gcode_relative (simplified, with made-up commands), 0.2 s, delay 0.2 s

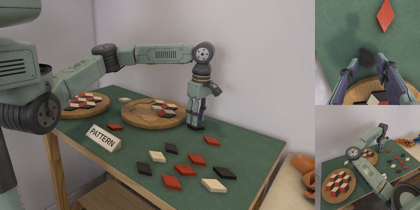R 715 -221 906, 0 0 -100, -99 17 0, 42. Base. Camera 21 -563 1270, 73 56 -38, 62 -79 3

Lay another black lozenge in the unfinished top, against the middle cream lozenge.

G91 G1 X-0.5 Y-0.3 Z-3.7
